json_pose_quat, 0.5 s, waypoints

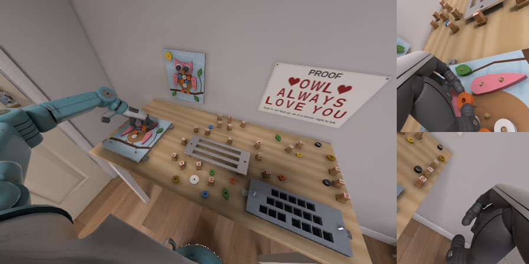R 330 -473 166, 0 0 -100, 99 -17 0, 9, tips 18 29 106, 18 64 108, 7 43 74. L 501 478 37, 0 0 -100, -62 78 0, 10, tips 17 -29 107, 18 -63 108, 6 -45 66. Base. Head 23 46. Camera 160 31 520, 64 27 -72, 39 -92 0
{"right": {"position": [0.330, -0.473, 0.166], "rotation": [0.002, 0.765, 0.644, 0.000], "gripper": 0.009, "thumb": [0.018, 0.029, 0.106], "index": [0.018, 0.064, 0.108], "middle": [0.007, 0.043, 0.074]}, "left": {"position": [0.501, 0.478, 0.037], "rotation": [0.002, 0.329, -0.944, 0.002], "gripper": 0.010, "thumb": [0.017, -0.029, 0.107], "index": [0.018, -0.063, 0.108], "middle": [0.006, -0.045, 0.066]}, "base": [0.000, 0.000, 0.000], "head": [0.398, 0.800]}

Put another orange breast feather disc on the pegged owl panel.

{"right": {"position": [0.330, -0.474, 0.167], "thumb": [0.018, 0.030, 0.106], "index": [0.018, 0.065, 0.108]}, "left": {"position": [0.501, 0.477, 0.032], "rotation": [0.001, 0.329, -0.944, -0.002], "gripper": 0.007, "thumb": [0.018, -0.030, 0.106], "index": [0.019, -0.059, 0.106]}, "head": [0.397, 0.800]}
